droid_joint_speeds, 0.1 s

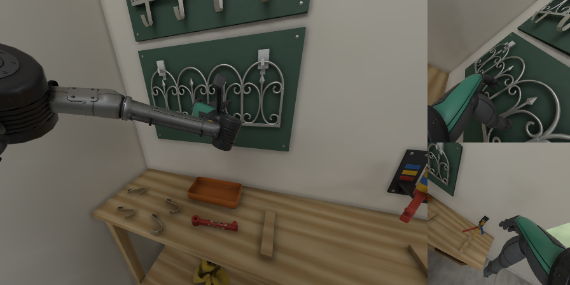R joints -3 129 67 71 -70 105 -162, 420 -349 563, 0 0 -100, 100 0 0, 96, tips 15 -12 123, 21 106 124, 4 106 125, -13 107 122, -28 104 102. L joints 142 31 -134 102 29 -87 -155, 689 225 366, 100 -4 5, -4 -100 0, 83, tips 15 2 124, 24 -96 126, 6 -96 125, -10 -41 65, -22 -40 59. Torso joints 188. Base. Head 21 14. Camera 178 32 467, 84 34 -41, 34 -94 -7

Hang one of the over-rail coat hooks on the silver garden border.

[-0.01, 0.00, 0.00, -0.01, 0.00, -0.01, -0.01, 0.00, 0.000, 0.000, 0.000, 0.000, 0.000, 0.000, 0.000, 0.000, 0.000, 0.000, 0.000, 0.000, 0.000, 0.000, 0.000, 0.00, 0.08, 0.10, 0.23, 0.04, -0.28, 0.24, 0.21, 0.000, -0.044, 0.000, 0.000, 0.039, 0.000, 0.005, 0.041, 0.000, 0.000, 0.010, 0.006, 0.009, 0.010, 0.006, 0.000, 0.000, 0.000, 0.00, 0.00, 0.00]
